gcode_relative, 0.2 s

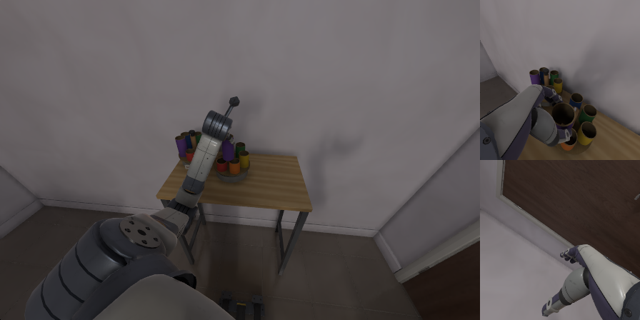R 536 -244 412, 88 47 11, 46 -88 5, 96, tips 15 -12 123, 21 106 124, 4 106 125, -13 107 122, -28 104 102. L 531 487 249, 63 0 -78, 0 -100 0, 45, tips 15 -15 124, 24 -75 125, 7 -75 125, -10 -43 56, -22 -42 51. Head 41 37. Camera 116 57 588, 61 52 -60, 65 -76 0

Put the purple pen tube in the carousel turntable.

T1 G91 G1 X0.0 Y0.1 Z0.0
T2 G91 G1 X8.2 Y44.7 Z6.7 A-0.1 B-0.2 C2.0 S30.3
